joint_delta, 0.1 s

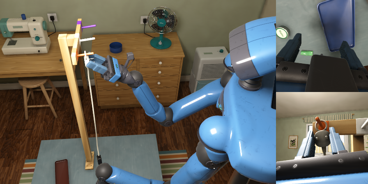R joints -35 51 104 16 -27 160, 573 174 818, 55 54 63, 59 -79 16, 35. L joints 16 12 102 0 -114 -16, 470 334 127, 1 0 -100, 0 -100 0, 94. Torso joints 650. Base. Camera 83 822 1402, 30 -66 -68, -91 -42 0

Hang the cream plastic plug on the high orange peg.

R502504474515522484465 L500500501500500500500 B500500500
